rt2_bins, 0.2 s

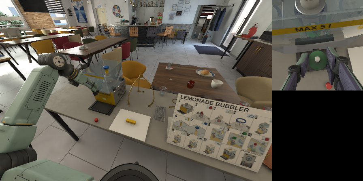R 761 190 231, 42 -30 -86, -58 -81 0, 34. Base. Camera 241 -14 580, 77 -13 -62, -16 -99 0

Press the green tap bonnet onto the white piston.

0 130 127 121 128 128 128 255 128 128 128
